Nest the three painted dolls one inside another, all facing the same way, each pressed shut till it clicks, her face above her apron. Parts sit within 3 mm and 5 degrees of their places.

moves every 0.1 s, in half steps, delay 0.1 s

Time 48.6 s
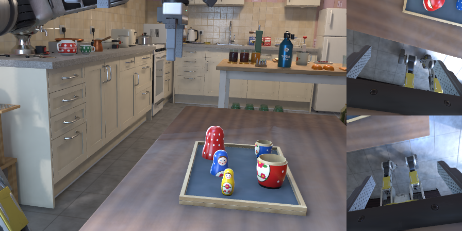C513 R467489393500600500483500401110e423446337 L501515481500600500484500401110e454470536

hold
B502500495
B507500482
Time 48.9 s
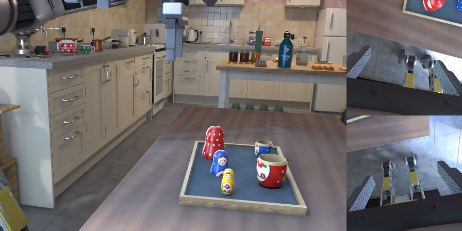C513 R467489393500600500483500401110e423446337 L501515481500600500483500401110e455470535

B514500465
L503502495 B520499450
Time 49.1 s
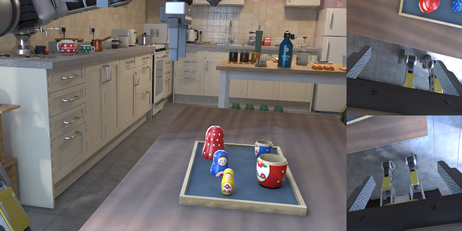C513 R468489388500600500478500402110e421445335 L506515474500600500478500402110e463470531

R501502496 B524498441
B526498436
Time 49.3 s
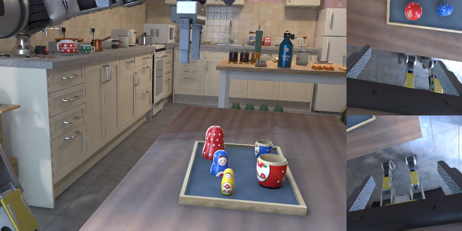C513 R468489379500600500469500405110e416446330 L514515461500600500470500405110e476470521

B525499436
B523499441
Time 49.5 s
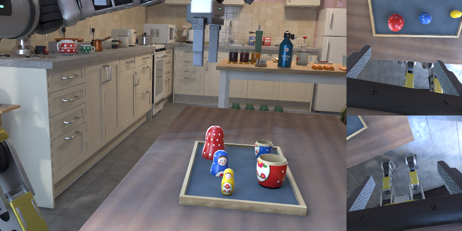C513 R467489368500600500460500408110e411446325 L522515445500600500460500408110e490470509

B519499452
B513499467
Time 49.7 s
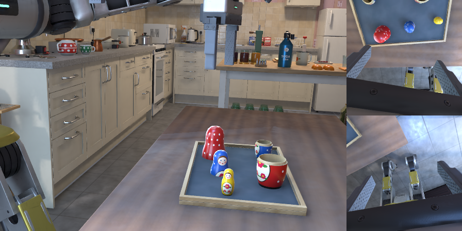C513 R466489360500600500453500412110e406446322 L526515433500600500453500412110e499470499

L499498503 B506500484
R499498504 L499498504
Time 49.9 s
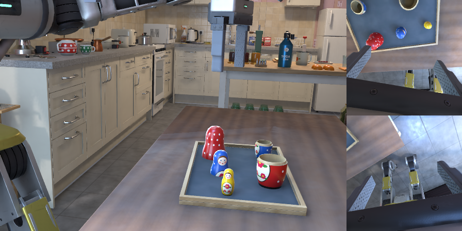C513 R465489357500600500450500413110e404446320 L528515428500600500450500413110e503470495

hold
hold
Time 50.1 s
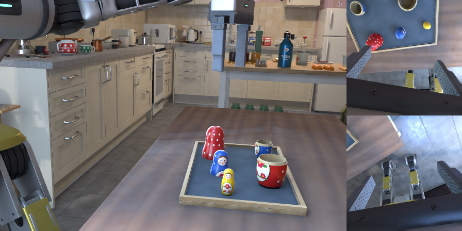C513 R465489358500600500450500413110e404446321 L527515429500600500451500413110e503470496

hold
hold
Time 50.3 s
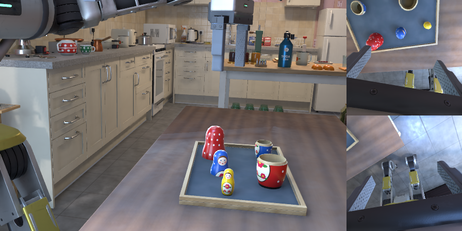C513 R465489358500600500450500413110e405446321 L527515429500600500451500413110e502470496

hold
L499514492500490500460
L498530482500478500460
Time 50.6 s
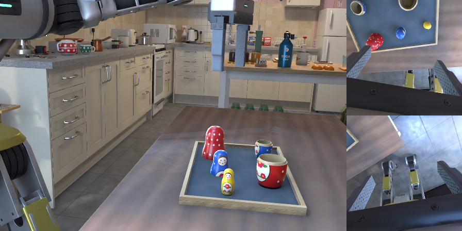C513 R465489358500600500450500413110e405446321 L527515429500600500451500413110e502470496

L499548473500462500460
L500560466500446500466
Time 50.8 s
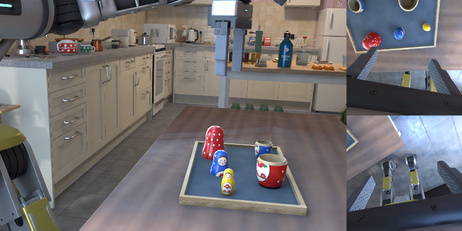C513 R465489358500600500450500413110e405446321 L527519426500600500461500408065e504472493

L500568460500436500500
L500568460500430500500
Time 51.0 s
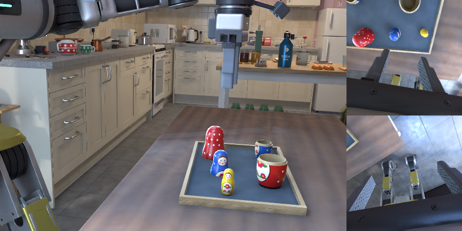C513 R465489358500600500450500413110e405446321 L527526422500600500483500401040e505474490

L498566463500428500500
L498564463499426498500e508512466
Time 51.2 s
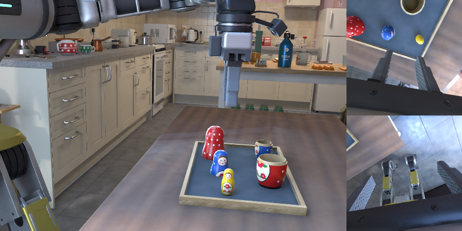C513 R465489358500600500450500413110e405446321 L527534418500600501510501401040e506476486

L497564465499424498500
L498562467498424501500
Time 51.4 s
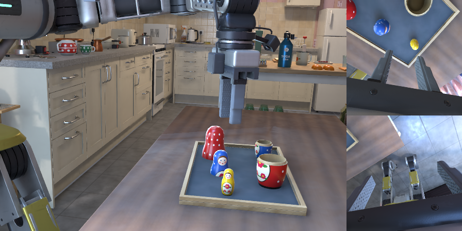C513 R465489358500600500450500413110e405446321 L527541414500600501538500407040e507478481

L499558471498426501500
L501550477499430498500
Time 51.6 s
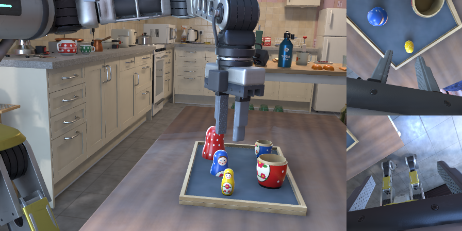C513 R465489358500600500450500413110e405446321 L527548410499600500562500422040e508481478

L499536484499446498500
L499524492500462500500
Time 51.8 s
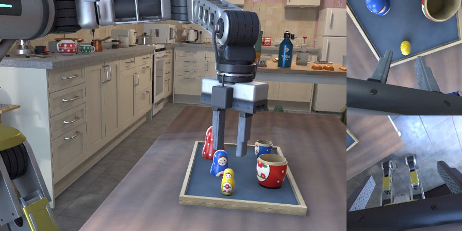C513 R465489358500600500450500413110e405446321 L527553408500600500580500440040e508482476

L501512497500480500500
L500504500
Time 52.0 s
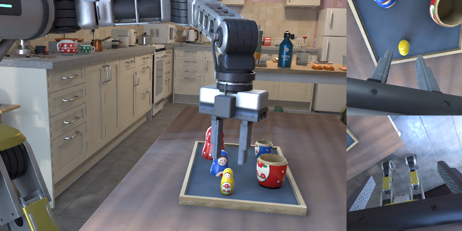C513 R465489358500600500450500413110e405446321 L527555407500600500586500450040e508483475

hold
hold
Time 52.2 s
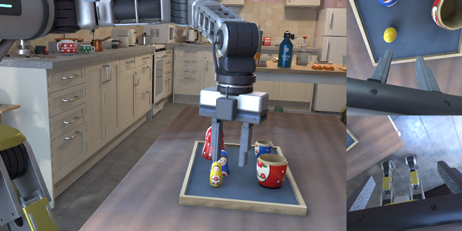C513 R465489358500600500450500413110e405446321 L526555407500600500587500451040e508483475

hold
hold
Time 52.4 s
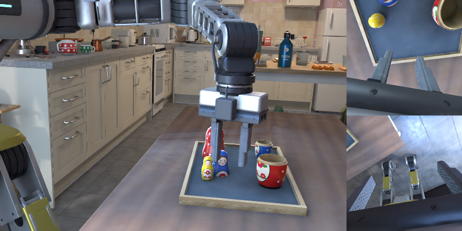C513 R465489358500600500450500413110e405446321 L526555407500600500587500450040e508483475

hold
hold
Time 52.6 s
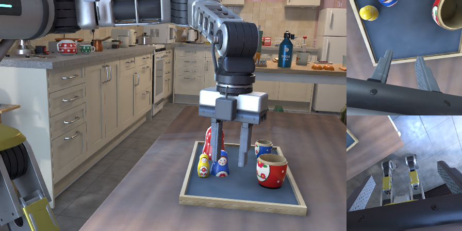C513 R465489358500600500450500413110e405446321 L526555407500600500587500450040e508483475

L490496520
L481492544
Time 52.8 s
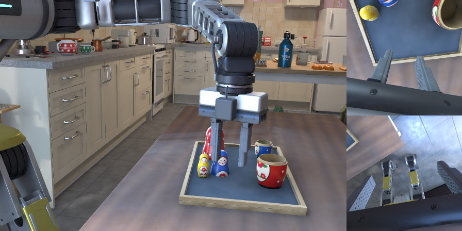C513 R465489358500600500450500413110e405446321 L526555408500600500587500450040e508483477

L468492569
L462494582
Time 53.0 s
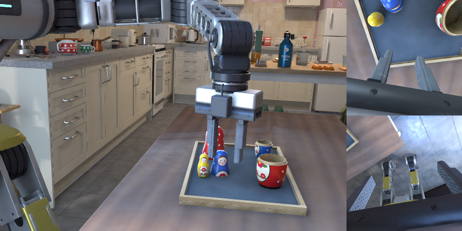C513 R465489358500600500450500413110e405446321 L524554414500600500587500450040e507482485

L466502570e483494571
L476510548e487496544
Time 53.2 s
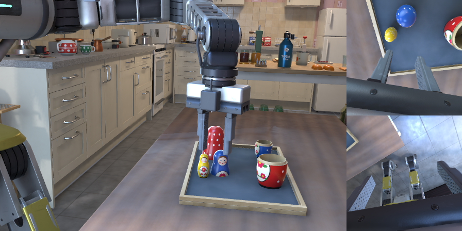C513 R465489358500600500450500413110e405446321 L519554423500600500587500450040e505481493

L489510523
hold
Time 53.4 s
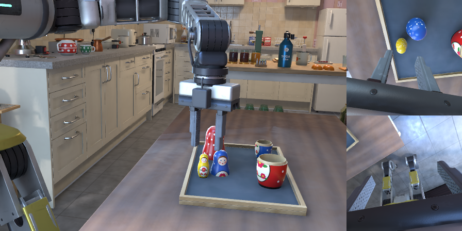C513 R465489358500600500450500413110e405446321 L517555427500600500587500450040e505481495

hold
L500498500500482500500
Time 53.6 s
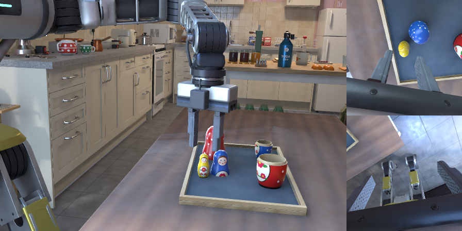C513 R465489358500600500450500413110e405446321 L517555427500600500587500450040e504481496

L501496502500460500500
L501494502500438500500
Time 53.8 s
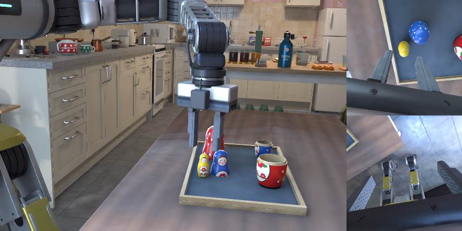C513 R465489358500600500450500413110e405446321 L517555427500600500589500455040e504481496

L500492500500420500500
L500492500500410500500
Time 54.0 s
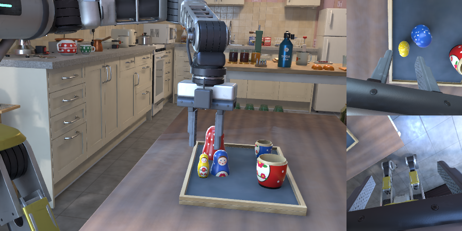C513 R465489358500600500450500413110e405446321 L517554428500600500599500484040e504481496

L500494500500404500500e499492503
L500496500500404500500
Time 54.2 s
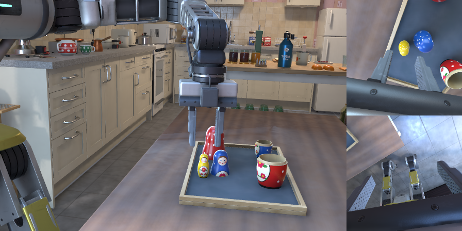C513 R465489358500600500450500413110e405446321 L517554428500600500598500519040e504481497

L500496500500404500500
L501500502500404500500
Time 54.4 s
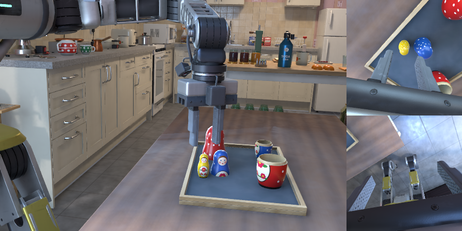C513 R465489358500600500450500413110e405446321 L517553428500600500589500545040e504480496

L501504502500404500500e500498500
L500506500500404500500
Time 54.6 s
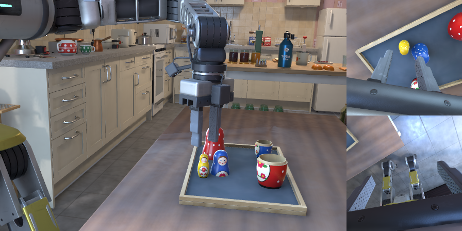C513 R465489358500600500450500413110e405445321 L517553428500600500560500580040e504481497

L500510500500404500500
L500518500500412500500
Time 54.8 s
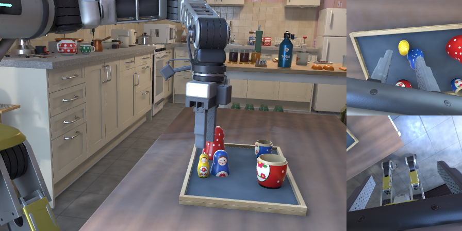C513 R465489358500600500450500413110e405445321 L517554428500600500527500596040e504481497

L502524499500424500500e502502493
L500534500500454500500
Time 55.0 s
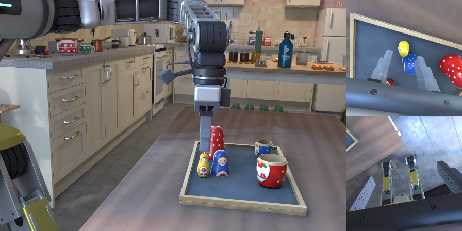C513 R465489358500600500450500413110e405446321 L517556428500600500495500600040e505481496

L500536500
L500522500500498500500
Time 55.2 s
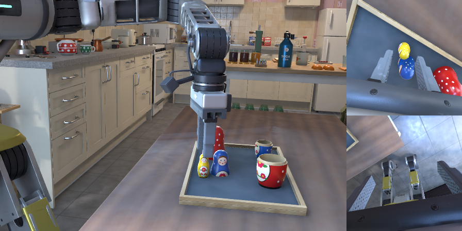C513 R465489358500600500450500413110e405446321 L517560428500600500482500598040e505483495

L500508500
hold
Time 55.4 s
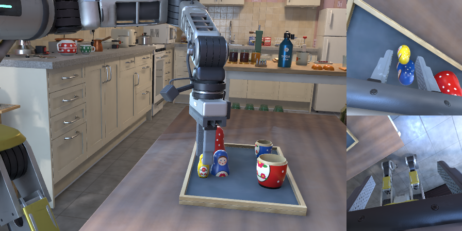C513 R465489358500600500450500413110e405446321 L517562428500600500482500598040e505483495

hold
L500500500500500500460
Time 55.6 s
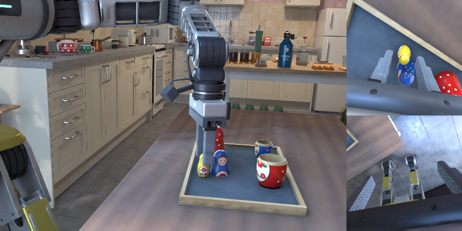C513 R465489358500600500450500413110e405446321 L517562428500600500482500598040e505483495

hold
hold
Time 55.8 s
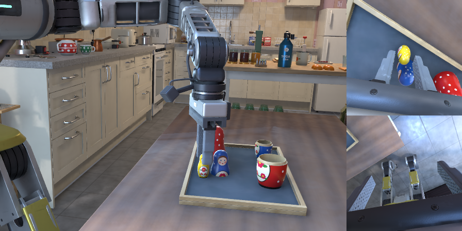C513 R465489358500600500450500413110e405446321 L517562428500600500482500598017e505483495

hold
L500496500
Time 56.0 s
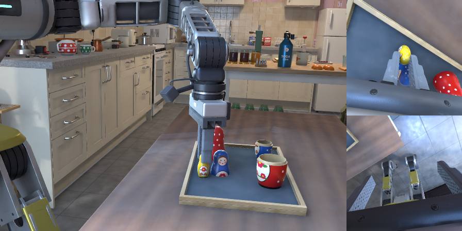C513 R465489358500600500450500413110e405446321 L517562428500600500482500598017e505483495

L500478500
L500456500500502500500
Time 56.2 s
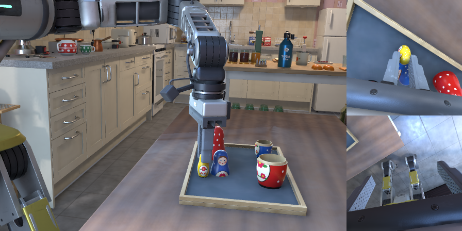C513 R465489358500600500450500413110e405446321 L517560428500600500482500598017e505483495

L503430501500508500500
L508412506500516500500
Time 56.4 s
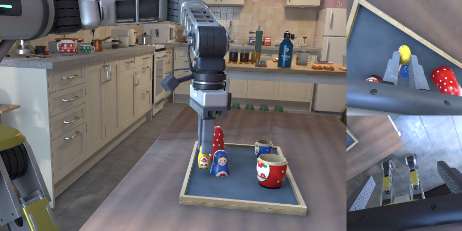C513 R465489358500600500450500413110e405446321 L517553428500600500484500599017e504480497

L526418521500536500500
L546438538500556500500
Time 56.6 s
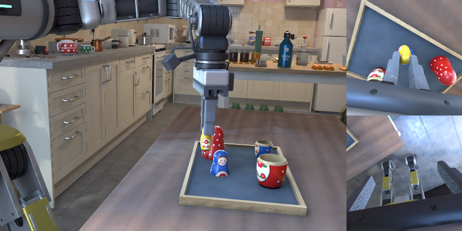C513 R465489358500600500450500413110e405446321 L519545429500600500492500600017e503478498

L561466550501566502500
L569490555500570500500e489500525
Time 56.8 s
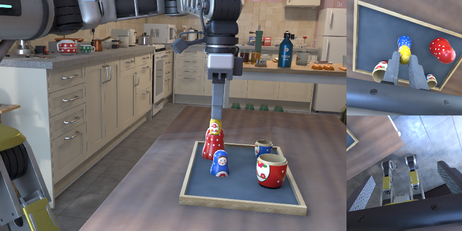C513 R465489358500600500450500413110e405446321 L526539435500600500521500598017e501477503

L572508558500570500500
L574516560501568497500
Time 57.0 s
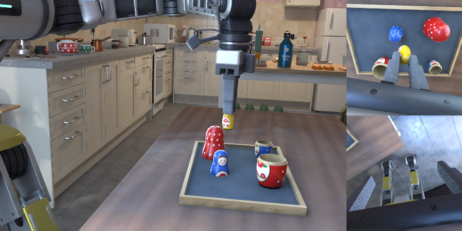C513 R465489358500600500450500413110e405446321 L534539442499600499546501589017e500477505

L572524558501568497500
L571528557500568500500
